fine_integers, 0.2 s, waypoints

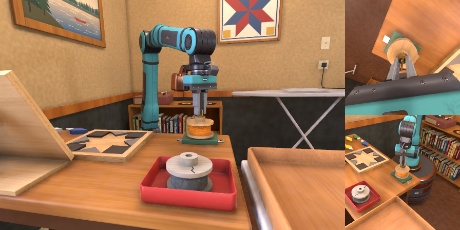R 671 251 907, 0 -1 -100, 54 -84 1, 17. Camera 1331 155 1023, -98 0 -19, 1 100 -3
67054,25059,90745,30116,8735,21,1688

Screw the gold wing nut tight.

67081,25074,90709,30111,8737,31,5389
